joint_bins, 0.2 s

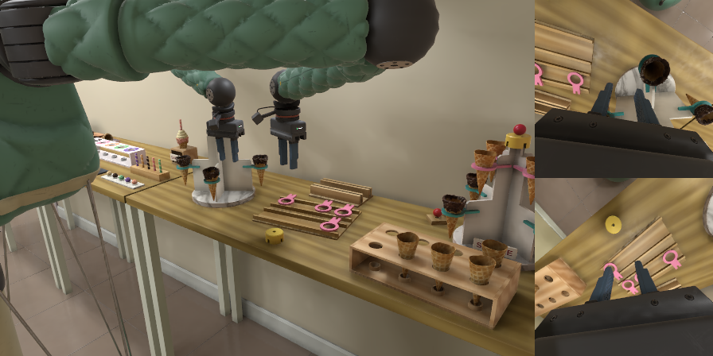R joints 92 55 -109 122 -98 75 -99, 634 -231 212, -1 0 -100, 21 98 0, 38. L joints 94 30 -113 120 -103 72 -69, 614 19 185, 7 3 -100, -33 95 0, 39. Torso joints 858. Base. Camera -132 -1004 555, 63 71 -33, 74 -67 -4

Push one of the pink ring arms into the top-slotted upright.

129 143 124 120 128 124 75 89 123 110 131 105 131 126 122 90 128 128 128 128
